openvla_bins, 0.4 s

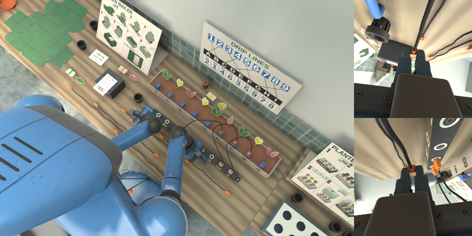R 135 215 1446, 57 64 51, 63 -74 24, 11. L -214 -21 1535, -48 -25 84, -63 76 -14, 11. Base. Camera 1510, 0 -35 -94

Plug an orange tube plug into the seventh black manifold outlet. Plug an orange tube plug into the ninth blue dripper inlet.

178 129 60 171 111 148 0 163 155 52 137 184 93 0 128 128 128
